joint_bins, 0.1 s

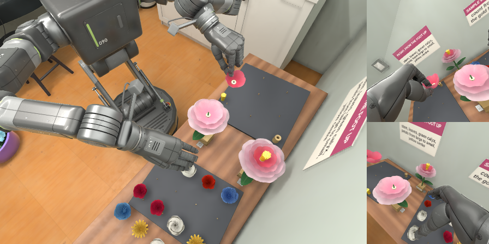R joints -61 145 75 76 116 -51 19, 624 -101 224, -14 31 -94, 91 41 0, 96, tips 15 -12 123, 21 106 124, 4 106 125, -13 107 122, -28 104 102. L joints 90 39 -57 116 37 -99 65, 567 162 268, 38 2 -92, -91 -14 -38, 0, tips 15 -39 124, 17 -52 126, 7 -44 69, -10 -41 61, -21 -40 55. Torso joints 199. Base. Camera 806 -193 747, -38 26 -89, 64 77 -5

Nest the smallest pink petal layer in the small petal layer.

128 128 128 128 128 128 128 255 128 128 128 128 128 128 128 128 128 128 128 128 128 128 128 130 117 125 123 125 129 129 0 128 128 128 128 128 128 128 128 128 128 128 128 128 128 128 128 128 128 128
